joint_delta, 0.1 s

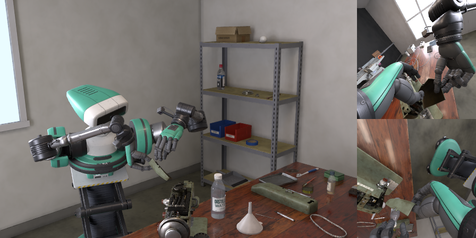R joints 130 14 -79 78 -65 82 2, 574 136 259, 23 87 -45, -35 -36 -87, 0, tips 15 35 125, 22 48 123, 7 47 123, -10 43 55, -22 42 51. L joints -34 121 85 93 121 -60 -5, 620 165 309, 8 -29 -95, -72 64 -25, 36, tips 15 -21 124, 24 -72 126, 6 -72 125, -10 -40 67, -21 -39 59. Torso joints 57. Camera 1961 -246 794, -92 33 -23, 34 94 -2

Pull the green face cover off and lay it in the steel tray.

R502503505498487506442500t499522492i499492497m498493496r500500500l500500500 L507547502455503465459501t500500500i500500500m500500500r500500500l499500500
